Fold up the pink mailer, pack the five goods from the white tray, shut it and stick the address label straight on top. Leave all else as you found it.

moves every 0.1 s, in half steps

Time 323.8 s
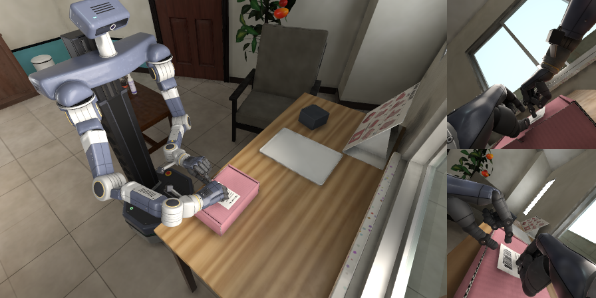C544 R495685380539586533565449555000t521544580i517550625m506544574r490540566l478539560e393666378 L483679392567550445462587532005t515468625i515439625m506457574r490460566l479461559e439693506

R503510503i500496499 L497492511t500505500i500495500
R503496503 L487480530
R499482504i501496498 L481474544500502500500
R494474508i501496499 L482472550501504502500
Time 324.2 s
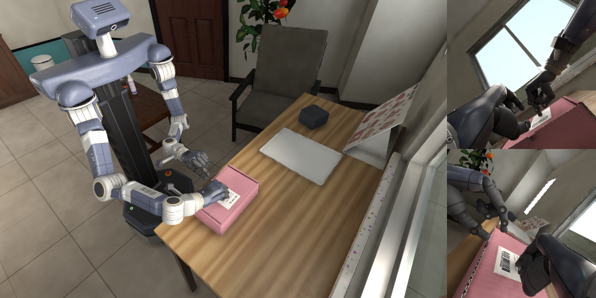C544 R496682380538586533566450556000t521544580i518545623m506544574r490540566l478539560e393666378 L480675399566551444461586533012t515472625i516434625m506457574r490460566l479461559e435695511

R487476514i500501500 L490476556503508503500
R479488522i499503501 L500482564505512505500
R476496525i499502501 L509484566506514507500
R474498526i500499500 L513486565506514507500
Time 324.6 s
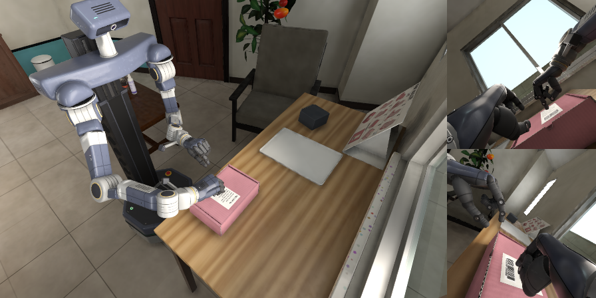C544 R491680384539586532566450556000t521544580i517548624m506544574r490540566l478539560e389669379 L480671412558556441461583540012t515472624i516434625m506457574r490460566l479461559e425696522

R480506520i500499500 L509488551503512505500
R490520509i500501500e488508503 L503492528
R497524503
R498522501
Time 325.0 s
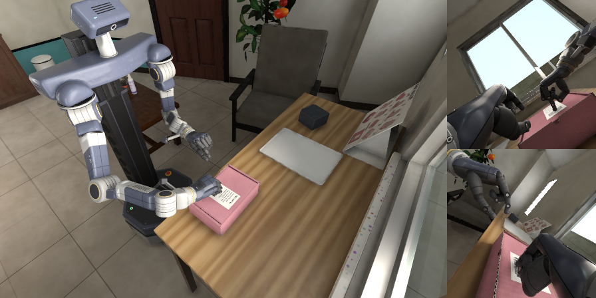C544 R489684386538587532566450556000t521544580i518546624m506544574r490540566l478539560e386672380 L481670417555557439461582542012t515472624i516434625m506457574r490460566l479461559e419695526

R499516502i500502501
R499516502 L499498502
R499518502
hold
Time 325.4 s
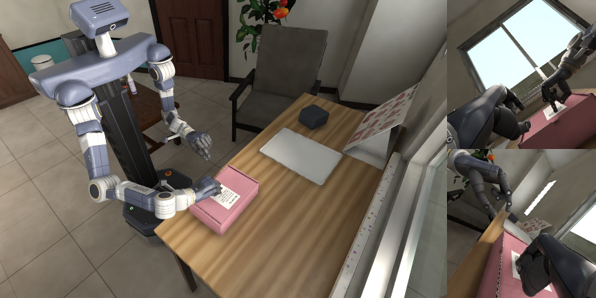C544 R489685386539586532566449555000t521544580i517548625m506544574r490540566l478539560e386672381 L481670417555557439461582542012t515472624i516434625m506457574r490460566l479461559e419695526

hold
Ri499500500
R502518506i499499500
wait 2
R503494503 Lt500508500i500492500
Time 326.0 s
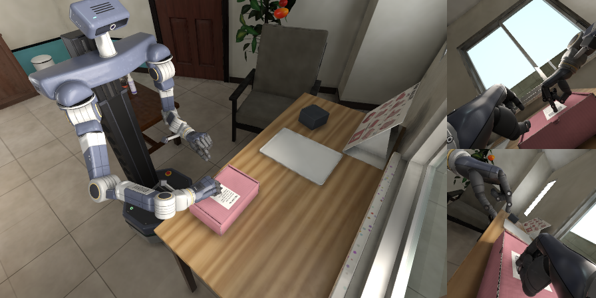C544 R489685386539586533566449555000t521544580i517549625m506544574r490540566l478539560e386672381 L481670417555557439461582542013t515473624i516434625m506457574r490460566l479461559e419695526

R499470502i500498499 L503500503t500517500i500483500
R478454495499504502500i500498499 L511496518502502501500t500517500i500483500
R452452484497508505500i500500501 L519488534505502503500
R431458473496512507500 L527484549505502505500
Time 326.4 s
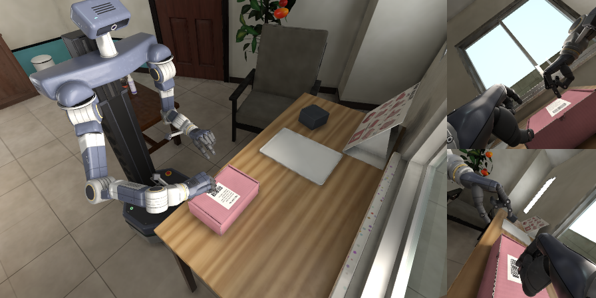C544 R482676383537588530570452554000t521544580i517548625m506544574r490540566l478539560e382672379 L485669422553560440460580545039t515490625i516416625m506457574r490460566l479461559e417695527

R419466466494514508500e441504489 L538484556506500507500
R414468463494514508500e440502491 L542484559508500506500
R414468463496514509500e445500494 L541484562508502506500
R414468465496514509500e449498495 L541484562508504506500
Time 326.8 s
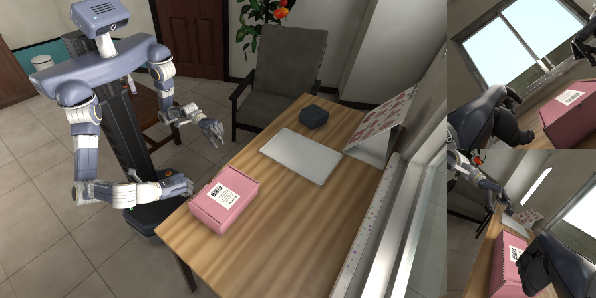C544 R465670375536591523577458547000t521544580i517547624m506544574r490540566l478539560e369673378 L493666433550565443457576549040t515491625i516416625m506457574r490460566l479461559e415695526

R414468465494514510500e451496494 L541484560508504506500
R414466463494514510500e453492494 L541482560506502507500
R419468466496512507500e457490495 L538484556505502505500
R449480480497506505500 L522490536
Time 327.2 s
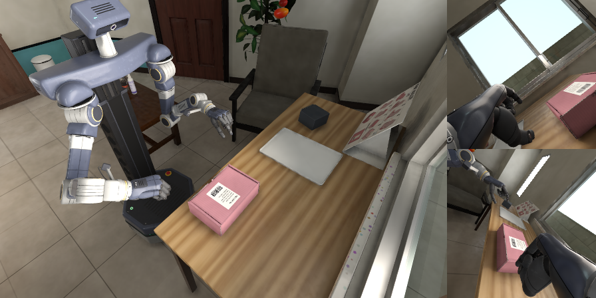C544 R445663366532594515585465540000t521544580i517547624m506544574r490540566l478539560e358672377 L503662447546570445455571554040t515491625i516416625m506457574r490460566l479461559e419696522

L507496513502500501500
hold
hold
hold
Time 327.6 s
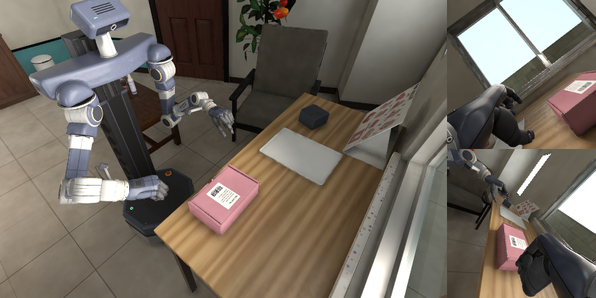C544 R444663366531594515585466540000t521544580i517547624m506544574r490540566l478539560e357671377 L503663447545571446454570554040t515491625i516416625m506457574r490460566l479461559e421696521

hold
L497500503
L497500503
hold
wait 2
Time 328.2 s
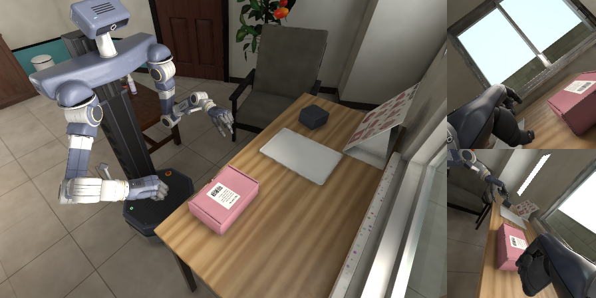C544 R444663366531594515585466540000t521544580i517547624m506544574r490540566l478539560e357671377 L503663448546571446454571554040t515491625i516416625m506457574r490460566l479461559e420696521

Rt500500508i499510503m500500504r500500501
Rt498492529i499527505m499501520r500498513l500498505
Rt496468543i500545503m498522542r499507537l500500526 L499498502
Rt495450534i503542499m498555545r497544553l497525546
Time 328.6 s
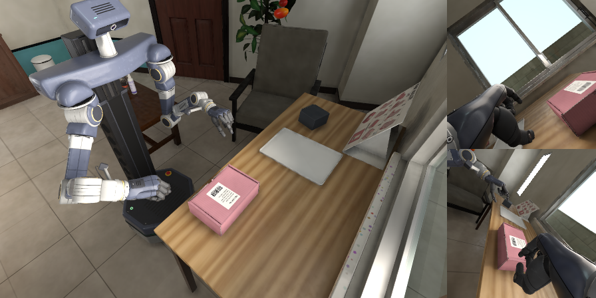C544 R444663366531594515585466540024t518528618i517581629m505553608r489541593l479536577e357671377 L503662448546571446454570554040t515491625i516416625m506457574r490460566l479461559e420696521

Rt496452515i502532496m499553529r498561541l493555540
Rt498472501i504518496m500536508r499552517l494563515
Rt500488497m500518499r500529500l498538497
Rt500496499r500513498l500516493
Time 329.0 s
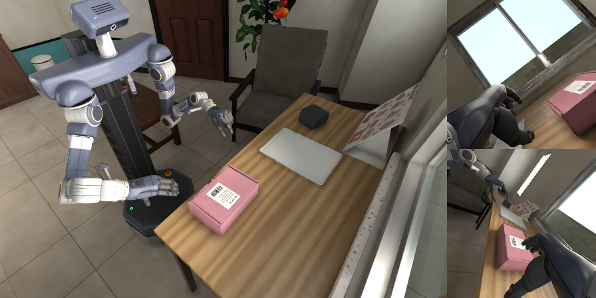C544 R444663366531594515585466540096t515488623i521605624m504603625r488602622l472599605e357671377 L503662448546571446454570554040t515491625i516416625m506457574r490460566l479461559e420696521

Rl500507496
Rl500504498
Rl501501500
Rl501500500
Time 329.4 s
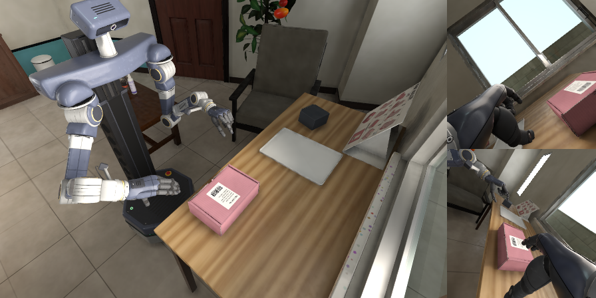C544 R444663366531594515585466540096t515488623i521606624m504606625r488607622l472604602e357671377 L503662448546571446454570554040t515491625i516416625m506457574r490460566l479461559e420696521

hold
Rl499501499
hold
Rl499502499
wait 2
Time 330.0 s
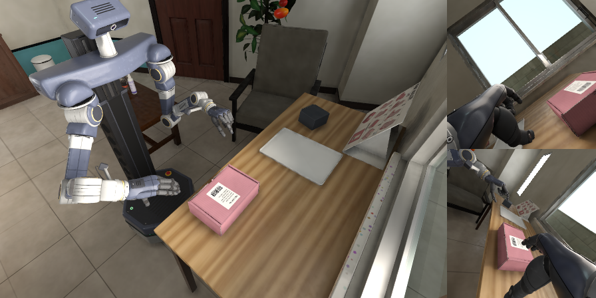C544 R444663366531594515585466540096t515487623i521606624m504606625r488607622l472603603e357671377 L503662448546571446454570554040t515491625i516416625m506457574r490460566l479461559e420696521

hold
hold
hold
hold
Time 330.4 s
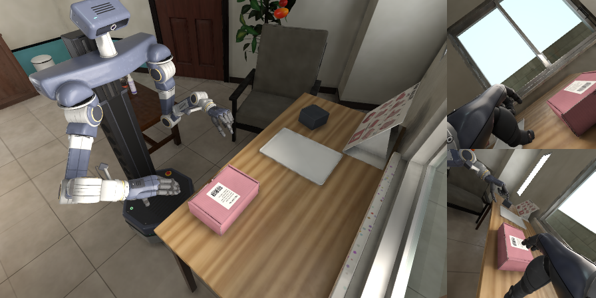C544 R444663366531594515585466540096t515487623i521606624m504606625r488607622l472604602e357671377 L503662448546571446454570554040t515491625i516416625m506457574r490460566l479461559e420696521

done
